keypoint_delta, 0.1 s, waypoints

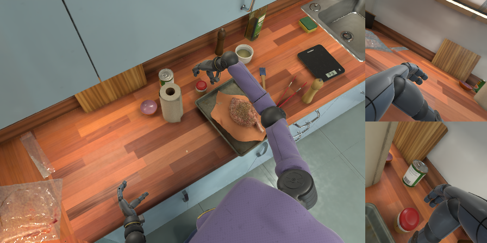R 90 1094 778, 0 100 -2, -81 1 59, 73, tips 17 -4 106, 26 85 106, 7 85 106. L -205 1145 268, 36 35 87, 92 4 -39, 82, tips 17 9 105, 26 -89 107, 7 -89 107. Camera 1199, -1 89 45, 100 1 0

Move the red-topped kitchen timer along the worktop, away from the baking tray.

R490510497499501512502499500t500500500i500501500m500501500 L489508494496496505502503497t500500501i500500500m500500500
